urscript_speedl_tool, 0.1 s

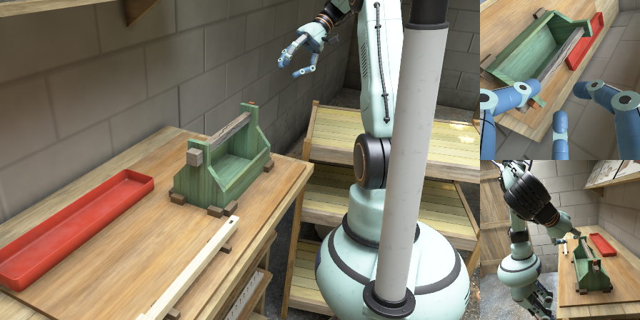R 154 322 1160, -61 65 -45, -77 -61 17, 39, tips 0 -33 147, 22 12 147, -22 13 147. Base. Camera 676, 2 48 87, 100 -4 0

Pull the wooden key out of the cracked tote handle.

speedl(in_tool([-0.144, 0.059, 0.039, 0.64, 0.05, -0.93]), a=5)
rq_move(198)
set_thumb([0.000, -0.061, 0.000])
set_index([-0.018, -0.010, -0.010])
set_middle([0.018, -0.011, -0.010])
set_base([0.000, 0.000, 0.00])
